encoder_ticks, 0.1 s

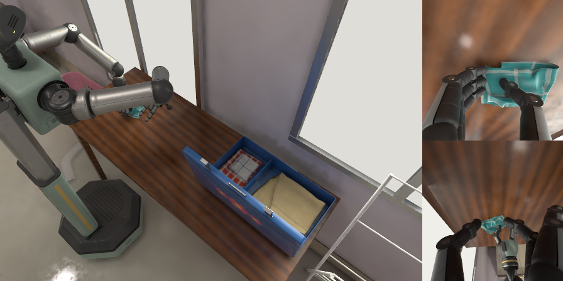R joints 96 43 -122 101 -47 9 -32, 517 -175 170, -1 31 -95, -100 0 1, 40, tips 0 -30 145, 23 98 133, 0 28 146, -23 99 132. L joints 78 11 -123 84 -52 -8 6, 470 49 20, 0 -3 -100, 92 39 -1, 22, tips 0 21 145, 23 -19 147, 0 -19 146, -23 -19 147. Torso joints 852. Base. Camera -194 -1165 1452, 46 39 -80, 64 -76 0
3143,2538,662,3198,1511,2154,1684,40,0,-30,145,23,98,133,0,28,146,-23,99,132,2936,2178,652,3006,1454,1956,2118,22,0,21,145,23,-19,147,0,-19,146,-23,-19,147,852,0,0,2048

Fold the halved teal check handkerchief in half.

3143,2537,662,3197,1511,2154,1683,41,0,-30,145,23,102,129,0,28,146,-23,103,129,2931,2175,650,2997,1458,1957,2113,23,0,21,145,23,-19,146,0,-20,147,-23,-19,147,852,0,0,2048
